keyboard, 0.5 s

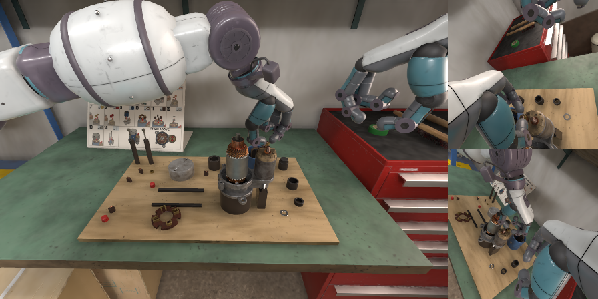R 248 139 309, 0 100 0, -52 0 86, 7, tips 24 39 134, 26 78 136, 9 54 93. L 101 237 419, -7 100 0, -81 -5 -59, 4, tips 23 -40 133, 26 -76 136, 9 -54 87. Base. Camera 436, 0 52 86, 100 0 0

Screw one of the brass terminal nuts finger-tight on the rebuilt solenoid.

L> e2 x4 thumb 1 -5 0 index 1 5 0 middle 0 0 4
